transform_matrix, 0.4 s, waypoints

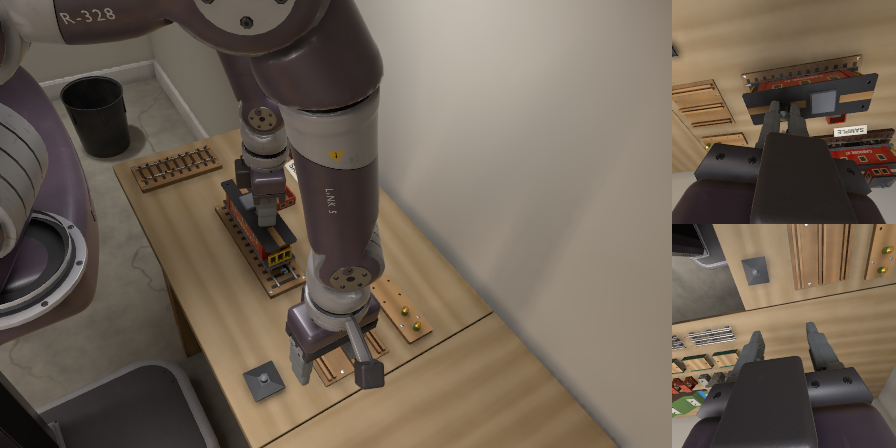R 328 -332 970, 0 0 -100, 100 -1 0, 61. L 397 -39 922, 0 0 -100, 34 94 0, 15. Base. Camera 128 -558 1563, 42 52 -75, 84 -54 10
right matrix: 0.005 1.000 -0.005 0.328 1.000 -0.005 0.003 -0.332 0.003 -0.005 -1.000 0.970; gripper: 0.061
left matrix: -0.939 0.345 0.002 0.397 0.345 0.939 0.001 -0.039 -0.002 0.001 -1.000 0.922; gripper: 0.015
base: 0.000 0.000 0.000

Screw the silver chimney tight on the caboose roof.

right matrix: 0.006 1.000 -0.005 0.328 1.000 -0.006 0.001 -0.332 0.001 -0.005 -1.000 0.971
left matrix: -0.939 0.345 0.001 0.397 0.345 0.939 0.002 -0.039 0.000 0.002 -1.000 0.922; gripper: 0.026
